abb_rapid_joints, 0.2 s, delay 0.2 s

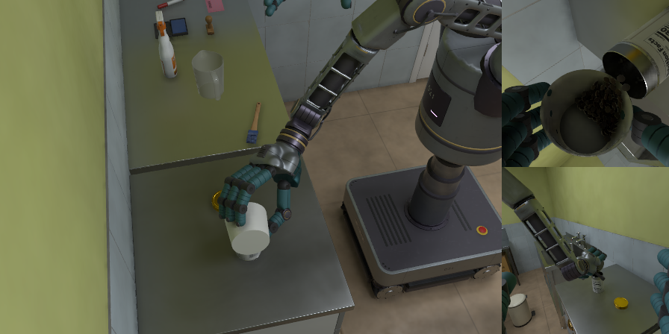R joints 41 21 11 126 72 71 -58, 600 -155 480, 43 90 -7, 90 -43 -10, 202, tips 0 -119 232, 37 116 235, 0 116 235, -37 116 235. L joints -6 60 -11 98 57 -62 -59, 894 397 197, 62 68 -39, -62 13 -77, 102, tips 0 67 231, 37 -60 234, 0 -63 235, -37 -56 235. Torso joints 273. Camera 999 1108 1321, -10 -62 -78, -98 20 -3
T_ROB_R: MoveAbsJ [40.8,21.2,10.5,125.8,72.2,70.6,-57.7], vmax, fine, tool0;
T_ROB_R: g_MoveTo 201.7;
T_ROB_R: Set_thumb [0.0,-119.0,232.1];
T_ROB_R: Set_index [36.8,116.3,234.7];
T_ROB_R: Set_middle [0.0,116.3,234.7];
T_ROB_R: Set_ring [-36.8,116.3,234.7];
T_ROB_L: MoveAbsJ [-5.7,59.7,-11.0,98.3,57.0,-61.7,-59.5], vmax, fine, tool0;
T_ROB_L: g_MoveTo 101.9;
T_ROB_L: Set_thumb [0.0,67.5,231.5];
T_ROB_L: Set_index [36.8,-60.3,234.5];
T_ROB_L: Set_middle [0.0,-62.7,234.7];
T_ROB_L: Set_ring [-36.8,-56.4,234.6];
Set_torso [273.3];

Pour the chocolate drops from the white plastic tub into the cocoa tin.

T_ROB_R: MoveAbsJ [40.8,21.2,10.5,125.8,72.2,70.7,-57.7], vmax, fine, tool0;
T_ROB_L: MoveAbsJ [-7.2,62.3,-12.1,97.1,57.5,-65.4,-60.4], vmax, fine, tool0;
T_ROB_L: g_MoveTo 87.4;
T_ROB_L: Set_thumb [0.0,50.0,229.7];
T_ROB_L: Set_index [36.9,-49.8,233.5];
T_ROB_L: Set_middle [0.0,-54.2,234.2];
T_ROB_L: Set_ring [-36.9,-47.4,233.5];
